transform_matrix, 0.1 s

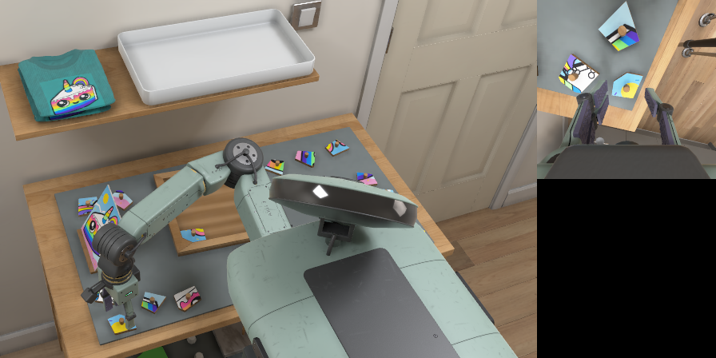R 431 331 61, 0 0 -100, -96 -29 0, 60. Base. Camera -504 512 1463, 62 -34 -71, -40 -91 9
matrix: 0.289 -0.957 0.001 0.431 -0.957 -0.289 0.000 0.331 0.000 -0.001 -1.000 0.061; gripper: 0.060
base: 0.000 0.000 0.000

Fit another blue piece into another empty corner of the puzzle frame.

matrix: 0.289 -0.957 0.001 0.431 -0.957 -0.289 0.001 0.331 0.000 -0.001 -1.000 0.054; gripper: 0.024
